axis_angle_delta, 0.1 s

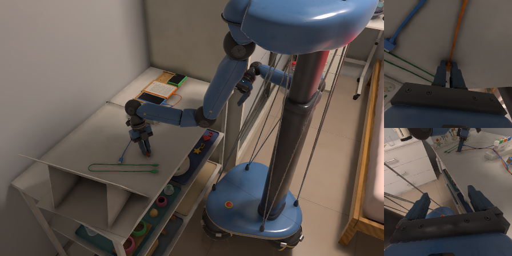R 234 -17 112, 6 91 -41, 100 -6 0, 92. L 377 466 17, -32 10 -94, -29 -96 0, 15. Base. Camera -438 1085 1054, 48 -57 -67, -77 -64 -1

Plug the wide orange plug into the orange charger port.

right position: 0.0 0.0 0.0
left position: 0.5 -0.1 2.0; rotation: 0.38 -0.91 -0.17 6.4; gripper: 0.0
base: 0.0 0.0 0.0
